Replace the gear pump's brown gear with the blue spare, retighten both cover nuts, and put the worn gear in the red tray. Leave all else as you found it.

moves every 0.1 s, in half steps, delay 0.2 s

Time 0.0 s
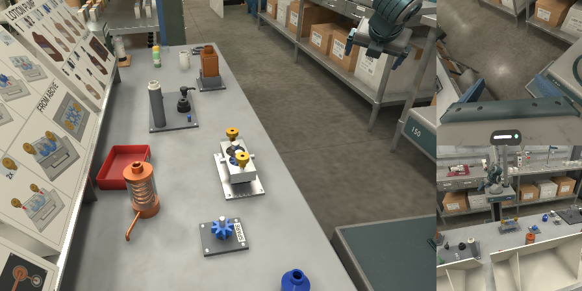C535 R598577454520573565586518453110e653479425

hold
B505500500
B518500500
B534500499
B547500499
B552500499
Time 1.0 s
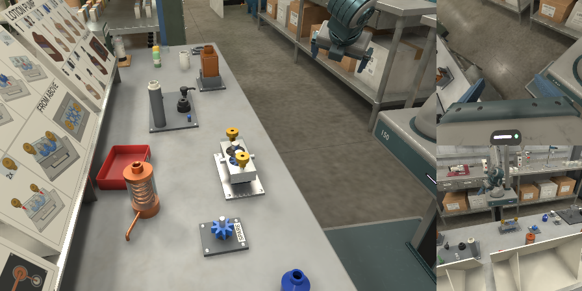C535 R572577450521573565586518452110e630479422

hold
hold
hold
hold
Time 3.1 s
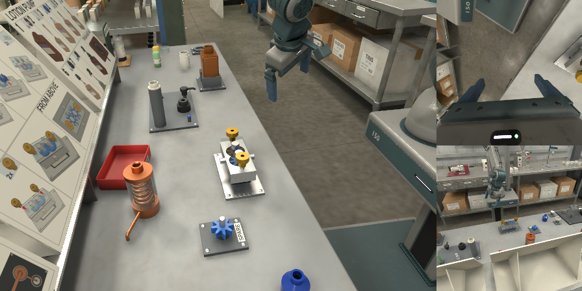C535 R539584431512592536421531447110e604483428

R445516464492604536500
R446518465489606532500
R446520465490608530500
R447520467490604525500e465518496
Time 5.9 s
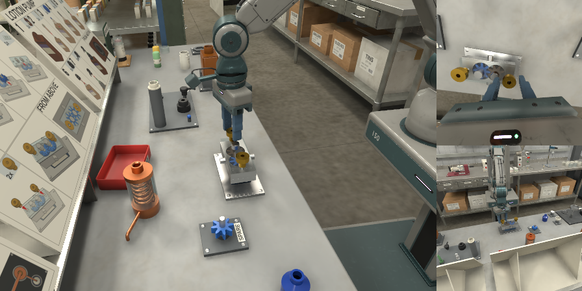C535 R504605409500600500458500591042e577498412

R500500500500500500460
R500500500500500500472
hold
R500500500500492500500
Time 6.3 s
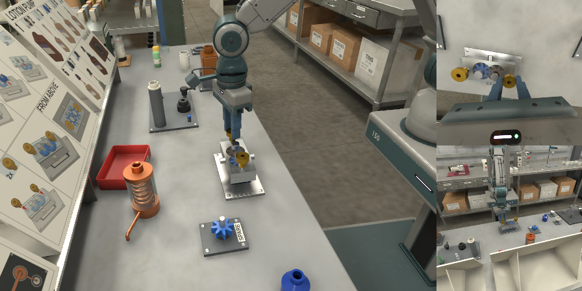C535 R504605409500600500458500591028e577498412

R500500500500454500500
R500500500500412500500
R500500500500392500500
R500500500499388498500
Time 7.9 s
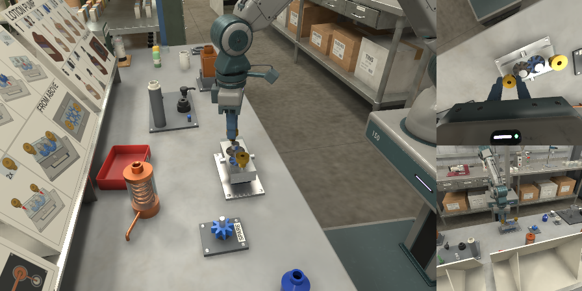C535 R504604410500600500497500400028e575500433

R498502497499388498500
R498502497497386499500
R498502497497386499500
R498502497497386499500
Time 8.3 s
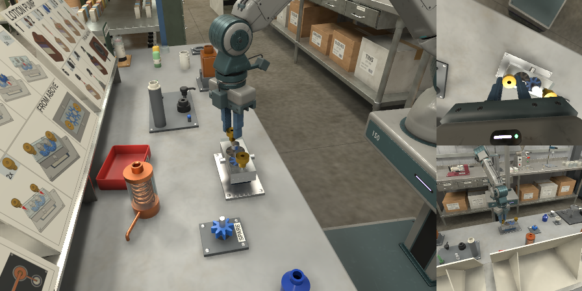C535 R504604410500600501571500429028e574503441

R500502496497386499500e491526543
R500502496497388499500
R500502496497388499500
R499502494499386498500
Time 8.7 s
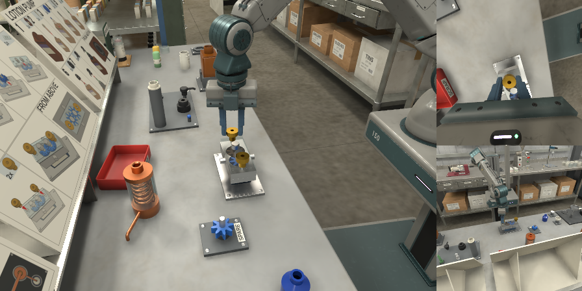C535 R504604410500600501600500504028e573506448

R499502494499386498500e486534539
R499502494499386498500
R499502494499386498500
R499502494499386498500
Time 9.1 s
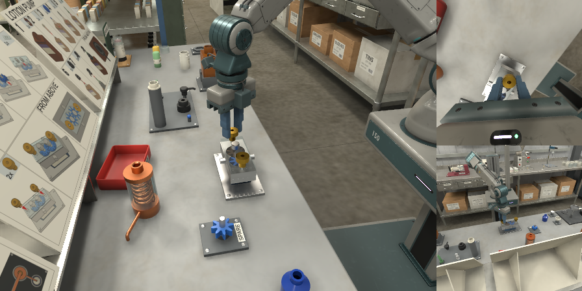C535 R504604410500600501566500575028e571512456

R499502494499386498500e488540533
R499502494499386498500
R499502494499388498500
R499502494497394499500e488540526
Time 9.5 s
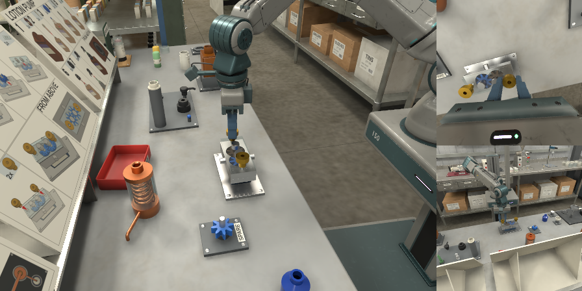C535 R504604410500600501479499598028e569521465

R499502494497432499500
R499502494497474499500
hold
hold
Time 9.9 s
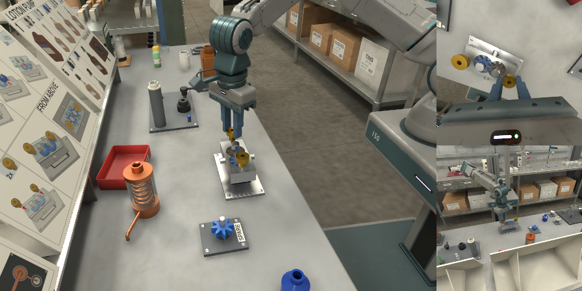C535 R504604410500600501435499576028e567526468

R500500500500500500500
hold
hold
R499500498
R500500500500500500500
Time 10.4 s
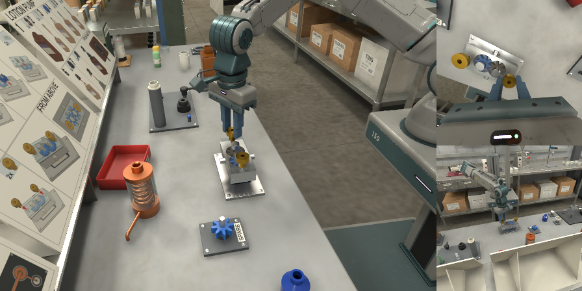C535 R504604410500600501434499575028e567526468

hold
hold
hold
R500500500500500500510
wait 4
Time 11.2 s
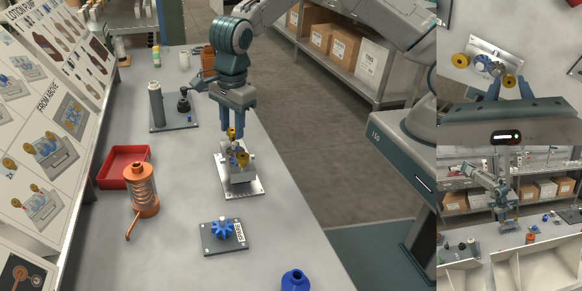C535 R504604410500600501434499575038e567526468

R501500497499530498500
R500502496497574499500
R500500496500604500500e507470477
R501500497501612502500
R500500500501612502500
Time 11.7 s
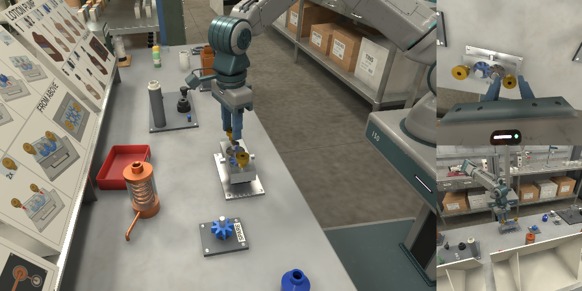C535 R504604410500600500473500596038e568522465

R500500500500612500500
R500498500500612500500e508470471
R500498500500614500500
R500500500500614500500
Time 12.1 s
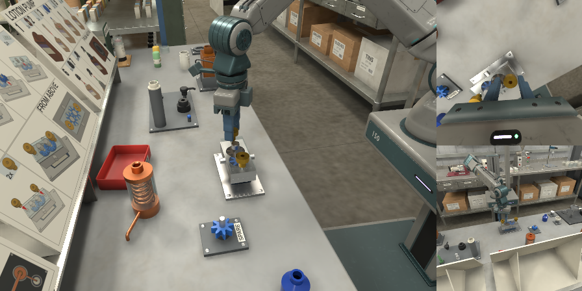C535 R504604409500600500542500591038e570516460

R500500500500612500500
R500498500500612500500
R501498502502612499500e509478466
R501500502502614499500
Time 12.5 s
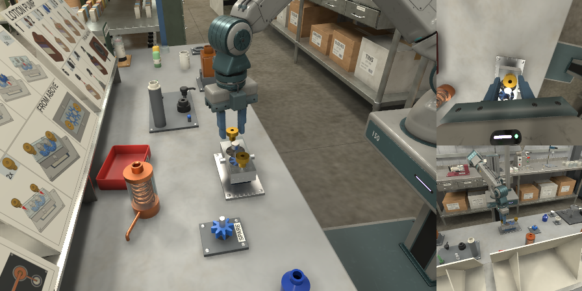C535 R504604409500600499598500521038e572508451

R499500503500614500500
R500498500501612502500
R500500500503612501500e507482465
R500500500502612499500
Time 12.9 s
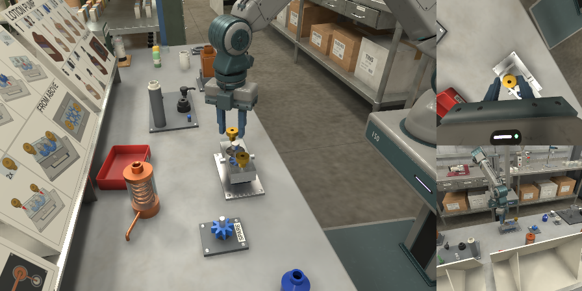C535 R504604409500600500582500443038e574504443

R499500503500612500500
R500498500501612502500
R502500499501612502500
R500500500500614500500
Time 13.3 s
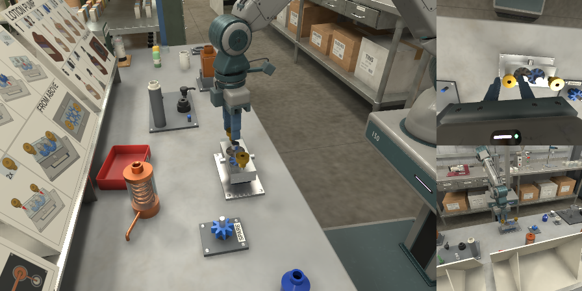C535 R504604410500600500525500403038e575502438

R501500502500614500500e504492472
R500498500501612502500
R500500500501612502500
R500500500500612500500
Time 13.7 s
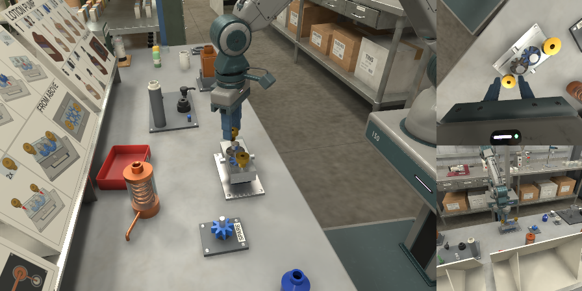C535 R504604409500600500446500416038e576499431

R498500501500612500500
R501498502501612502500e505496474
R500498500501612502500
R501500502501614502500
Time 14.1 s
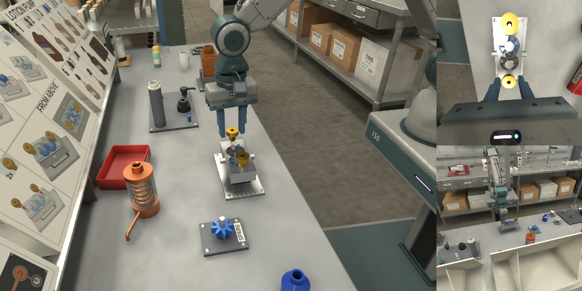C535 R504604409500600500400500492038e577498422

R500500500500614500500
R500500500500612500500
R500500500501612502500
R500500500501584502500e503500482
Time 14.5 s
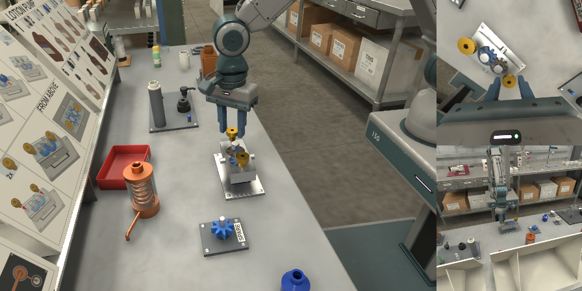C535 R504604409500600500426500567038e577498416

R500500500500540500500
hold
R500500500
hold
